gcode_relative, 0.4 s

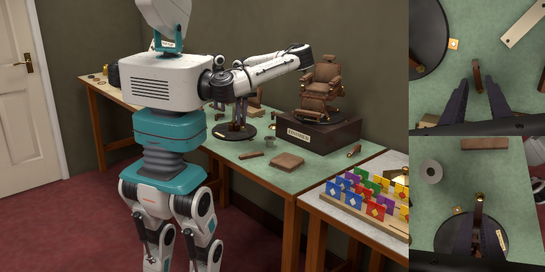R 362 -165 105, 0 0 -100, -63 77 0, 13. L 591 66 65, 0 0 -100, 6 100 0, 32. Base. Camera -1134 -848 753, 79 46 -40, 49 -87 -4

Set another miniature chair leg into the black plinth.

T1 G91 G1 X46.1 Y58.4 Z40.0 A-0.3 B0.3 C-16.3 S0.2
